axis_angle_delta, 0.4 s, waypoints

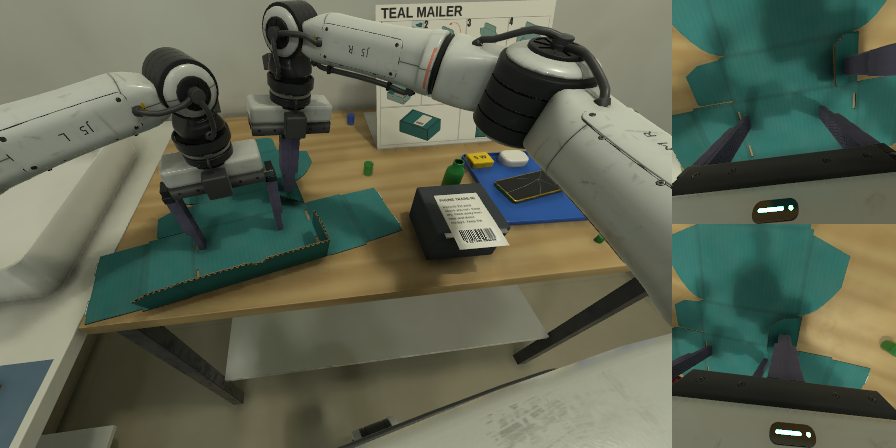R 579 -57 40, -1 15 -99, 5 -99 -15, 0. L 504 47 15, 1 0 -100, 3 -100 0, 127. Base. Head -17 49. Camera 143 -23 403, 63 -19 -75, -29 -96 0

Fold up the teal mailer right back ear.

right position: 0.0 0.9 -1.9; rotation: -0.93 -0.36 0.07 0.6
left position: 0.0 0.0 -1.1; rotation: -0.04 0.72 -0.69 0.2; gripper: 12.8
base: 0.0 0.0 0.0
